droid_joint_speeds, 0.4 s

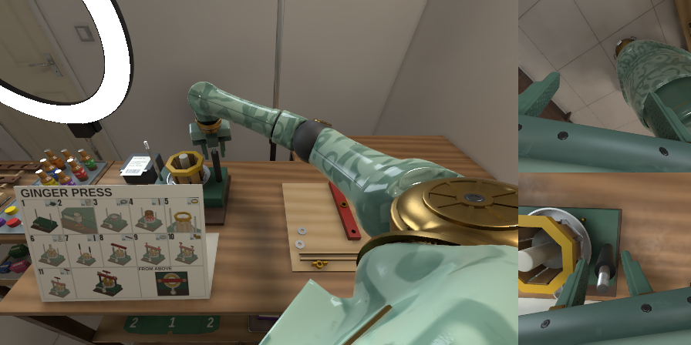R joints 72 38 -56 68 94 -114 89, 610 -353 1007, 18 -11 -98, -51 -86 0, 42. L joints -36 64 -17 131 52 -78 71, 154 336 781, -1 0 -100, 0 -100 0, 110. Torso joints 378. Base. Head -45 41. Camera 112 -60 1422, 53 -53 -66, -71 -71 0

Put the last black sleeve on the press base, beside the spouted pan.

[0.10, 0.21, -0.04, 0.45, 0.46, -0.39, 0.47, 0.62, 0.00, 0.00, 0.00, 0.00, 0.00, 0.00, 0.00, 0.00, 0.000, 0.000, 0.000, 0.000, 0.00, 0.00]
